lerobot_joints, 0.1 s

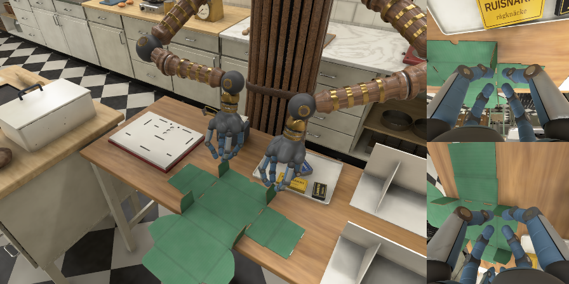R joints 40 58 -108 116 35 -88 -39, 580 -52 103, 32 -1 -95, -49 85 -18, 30, tips 0 -25 179, 25 -1 179, 0 25 179, -25 0 179. L joints 52 73 -115 113 48 -63 15, 639 171 102, 29 -11 -95, -48 84 -24, 31, tips 0 25 179, 25 0 179, 0 -25 179, -24 0 179. Torso joints 518. Base. Camera 1333 276 863, -69 -33 -65, -41 91 -3
{"right_j1.pos": 40.2, "right_j2.pos": 58.4, "right_j3.pos": -108.2, "right_j4.pos": 116.3, "right_j5.pos": 35.3, "right_j6.pos": -87.7, "right_j7.pos": -39.5, "right_grip.pos": 15, "right_thumb_x.pos": 0.0, "right_thumb_y.pos": -24.6, "right_thumb_z.pos": 179.1, "right_index_x.pos": 24.9, "right_index_y.pos": -0.5, "right_index_z.pos": 178.8, "right_middle_x.pos": 0.1, "right_middle_y.pos": 24.7, "right_middle_z.pos": 179.1, "right_ring_x.pos": -24.6, "right_ring_y.pos": -0.2, "right_ring_z.pos": 179.0, "left_j1.pos": 52.2, "left_j2.pos": 72.9, "left_j3.pos": -115.0, "left_j4.pos": 112.8, "left_j5.pos": 48.4, "left_j6.pos": -63.4, "left_j7.pos": 14.5, "left_grip.pos": 16, "left_thumb_x.pos": 0.0, "left_thumb_y.pos": 25.3, "left_thumb_z.pos": 179.1, "left_index_x.pos": 25.1, "left_index_y.pos": 0.4, "left_index_z.pos": 179.3, "left_middle_x.pos": 0.0, "left_middle_y.pos": -24.9, "left_middle_z.pos": 178.7, "left_ring_x.pos": -24.4, "left_ring_y.pos": 0.4, "left_ring_z.pos": 178.8, "t1.pos": 517.7, "forward.pos": 0.0, "left.pos": 0.0, "turn_left.pos": 0.0}

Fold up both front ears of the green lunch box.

{"right_j1.pos": 39.7, "right_j2.pos": 58.0, "right_j3.pos": -108.4, "right_j4.pos": 115.2, "right_j5.pos": 35.3, "right_j6.pos": -87.5, "right_j7.pos": -39.7, "right_grip.pos": 15, "right_thumb_x.pos": 0.0, "right_thumb_y.pos": -24.9, "right_thumb_z.pos": 179.7, "right_index_x.pos": 25.0, "right_index_y.pos": -0.4, "right_index_z.pos": 178.8, "right_middle_x.pos": 0.0, "right_middle_y.pos": 25.4, "right_middle_z.pos": 178.8, "right_ring_x.pos": -24.9, "right_ring_y.pos": -0.3, "right_ring_z.pos": 179.2, "left_j1.pos": 51.1, "left_j2.pos": 72.5, "left_j3.pos": -115.1, "left_j4.pos": 112.2, "left_j5.pos": 47.8, "left_j6.pos": -64.2, "left_j7.pos": 15.2, "left_grip.pos": 16, "left_thumb_x.pos": 0.0, "left_thumb_y.pos": 25.4, "left_thumb_z.pos": 179.1, "left_index_x.pos": 24.8, "left_index_y.pos": 0.3, "left_index_z.pos": 179.1, "left_middle_x.pos": 0.1, "left_middle_y.pos": -24.9, "left_middle_z.pos": 178.8, "left_ring_x.pos": -24.3, "left_ring_y.pos": 0.3, "left_ring_z.pos": 178.9, "t1.pos": 517.5, "forward.pos": 0.1, "left.pos": 0.0, "turn_left.pos": 0.0}
